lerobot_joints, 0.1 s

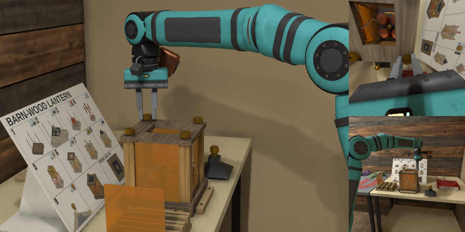R joints 22 14 77 0 88 43, 752 -277 204, 0 0 -100, 91 43 0, 23. Camera 160 847 518, 40 -88 -24, -91 -41 -2
{"j1.pos": 21.9, "j2.pos": 14.4, "j3.pos": 77.4, "j4.pos": 0.0, "j5.pos": 88.0, "j6.pos": 43.0, "grip.pos": 21}

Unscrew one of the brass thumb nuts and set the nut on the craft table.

{"j1.pos": 21.8, "j2.pos": 14.3, "j3.pos": 77.5, "j4.pos": 0.0, "j5.pos": 88.1, "j6.pos": 7.0, "grip.pos": 12}
